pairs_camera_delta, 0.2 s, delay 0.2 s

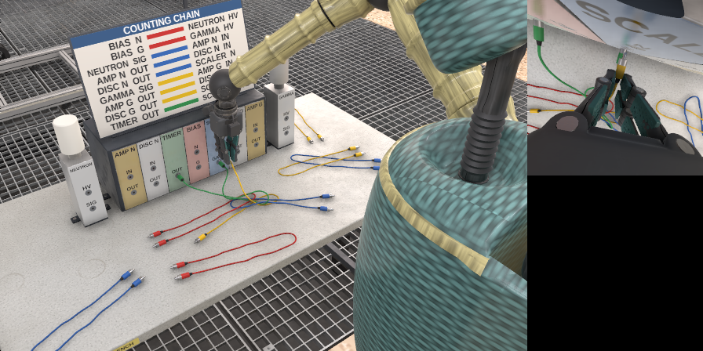R -106 -62 1542, -1 78 63, 83 -35 44, 12. Camera 961, -3 -81 -59

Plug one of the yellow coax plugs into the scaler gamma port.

position x=-8 y=-7 z=+7 rotation rx=+0.2 ry=-0.2 rz=+0.2 grip=-5
